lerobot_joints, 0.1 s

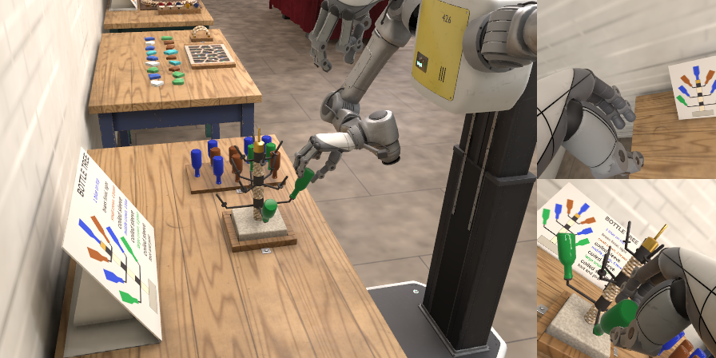R joints 23 20 -84 118 -46 -99 84, 442 4 922, 53 -3 -85, 85 -1 53, 28, tips 15 27 134, 27 71 135, 7 71 136, -11 47 60. L joints 104 101 -76 109 -89 80 -120, 529 383 1345, 7 -16 -99, -91 -42 0, 39, tips 14 -23 134, 26 -78 136, 7 -78 136, -11 -43 71. Torso joints 810. Base. Camera 825 1168 1577, -20 -85 -48, -97 22 1
{"right_j1.pos": 23.1, "right_j2.pos": 20.1, "right_j3.pos": -84.4, "right_j4.pos": 117.8, "right_j5.pos": -46.0, "right_j6.pos": -99.1, "right_j7.pos": 83.6, "right_grip.pos": 27, "right_thumb_x.pos": 14.7, "right_thumb_y.pos": 27.0, "right_thumb_z.pos": 134.2, "right_index_x.pos": 26.6, "right_index_y.pos": 70.8, "right_index_z.pos": 135.4, "right_middle_x.pos": 7.3, "right_middle_y.pos": 70.9, "right_middle_z.pos": 135.9, "right_ring_x.pos": -10.7, "right_ring_y.pos": 46.8, "right_ring_z.pos": 60.4, "left_j1.pos": 104.3, "left_j2.pos": 101.2, "left_j3.pos": -75.5, "left_j4.pos": 109.0, "left_j5.pos": -89.4, "left_j6.pos": 80.1, "left_j7.pos": -119.7, "left_grip.pos": 38, "left_thumb_x.pos": 14.0, "left_thumb_y.pos": -22.9, "left_thumb_z.pos": 134.3, "left_index_x.pos": 26.0, "left_index_y.pos": -78.4, "left_index_z.pos": 135.9, "left_middle_x.pos": 6.9, "left_middle_y.pos": -78.1, "left_middle_z.pos": 135.5, "left_ring_x.pos": -11.0, "left_ring_y.pos": -43.5, "left_ring_z.pos": 71.0, "t1.pos": 810.4, "forward.pos": 0.0, "left.pos": 0.0, "turn_left.pos": 0.0}

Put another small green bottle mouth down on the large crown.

{"right_j1.pos": 23.1, "right_j2.pos": 19.8, "right_j3.pos": -84.4, "right_j4.pos": 118.1, "right_j5.pos": -46.2, "right_j6.pos": -99.5, "right_j7.pos": 83.2, "right_grip.pos": 28, "right_thumb_x.pos": 14.8, "right_thumb_y.pos": 26.6, "right_thumb_z.pos": 134.3, "right_index_x.pos": 25.9, "right_index_y.pos": 71.0, "right_index_z.pos": 135.2, "right_middle_x.pos": 7.3, "right_middle_y.pos": 70.7, "right_middle_z.pos": 135.1, "right_ring_x.pos": -10.7, "right_ring_y.pos": 46.1, "right_ring_z.pos": 60.8, "left_j1.pos": 104.3, "left_j2.pos": 101.3, "left_j3.pos": -75.5, "left_j4.pos": 109.0, "left_j5.pos": -89.4, "left_j6.pos": 80.1, "left_j7.pos": -119.7, "left_grip.pos": 38, "left_thumb_x.pos": 13.5, "left_thumb_y.pos": -23.1, "left_thumb_z.pos": 134.3, "left_index_x.pos": 26.1, "left_index_y.pos": -78.4, "left_index_z.pos": 135.9, "left_middle_x.pos": 6.9, "left_middle_y.pos": -78.1, "left_middle_z.pos": 135.5, "left_ring_x.pos": -11.1, "left_ring_y.pos": -44.3, "left_ring_z.pos": 70.6, "t1.pos": 810.4, "forward.pos": 0.1, "left.pos": 0.0, "turn_left.pos": 0.0}
